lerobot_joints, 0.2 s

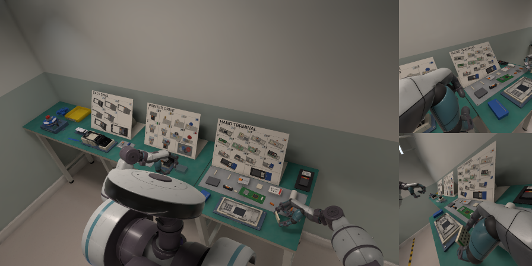R joints 63 62 -63 95 136 -51 -22, 587 -205 53, -50 67 -55, 80 60 0, 27, tips 21 25 153, 22 89 155, 9 55 80. L joints 22 36 25 125 71 -86 4, 551 370 189, 4 -40 -92, -96 25 -15, 14, tips 24 -34 133, 26 -82 135, 9 -54 93. Torso joints 475. Base. Camera -170 -356 1259, 63 44 -64, 47 -87 -13
{"right_j1.pos": 63.2, "right_j2.pos": 62.2, "right_j3.pos": -63.0, "right_j4.pos": 95.1, "right_j5.pos": 136.1, "right_j6.pos": -50.6, "right_j7.pos": -22.1, "right_grip.pos": 23, "right_thumb_x.pos": 21.4, "right_thumb_y.pos": 24.6, "right_thumb_z.pos": 153.0, "right_index_x.pos": 22.4, "right_index_y.pos": 88.6, "right_index_z.pos": 154.6, "right_middle_x.pos": 8.6, "right_middle_y.pos": 55.0, "right_middle_z.pos": 79.5, "left_j1.pos": 21.8, "left_j2.pos": 36.3, "left_j3.pos": 25.1, "left_j4.pos": 124.9, "left_j5.pos": 70.8, "left_j6.pos": -85.6, "left_j7.pos": 4.3, "left_grip.pos": 12, "left_thumb_x.pos": 24.2, "left_thumb_y.pos": -34.0, "left_thumb_z.pos": 133.4, "left_index_x.pos": 26.0, "left_index_y.pos": -82.1, "left_index_z.pos": 134.9, "left_middle_x.pos": 8.6, "left_middle_y.pos": -54.2, "left_middle_z.pos": 93.0, "t1.pos": 474.7, "forward.pos": 0.0, "left.pos": 0.0, "turn_left.pos": 0.0}

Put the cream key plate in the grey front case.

{"right_j1.pos": 68.5, "right_j2.pos": 64.5, "right_j3.pos": -67.9, "right_j4.pos": 102.9, "right_j5.pos": 121.4, "right_j6.pos": -37.9, "right_j7.pos": -9.0, "right_grip.pos": 9, "right_thumb_x.pos": 22.3, "right_thumb_y.pos": 32.1, "right_thumb_z.pos": 152.1, "right_index_x.pos": 23.3, "right_index_y.pos": 81.6, "right_index_z.pos": 153.6, "right_middle_x.pos": 8.7, "right_middle_y.pos": 55.1, "right_middle_z.pos": 79.4, "left_j1.pos": 21.8, "left_j2.pos": 36.3, "left_j3.pos": 25.1, "left_j4.pos": 124.8, "left_j5.pos": 70.8, "left_j6.pos": -85.6, "left_j7.pos": 4.3, "left_grip.pos": 12, "left_thumb_x.pos": 24.6, "left_thumb_y.pos": -34.6, "left_thumb_z.pos": 132.9, "left_index_x.pos": 25.9, "left_index_y.pos": -82.5, "left_index_z.pos": 134.9, "left_middle_x.pos": 8.6, "left_middle_y.pos": -54.2, "left_middle_z.pos": 92.4, "t1.pos": 474.6, "forward.pos": -0.1, "left.pos": 0.1, "turn_left.pos": 0.0}
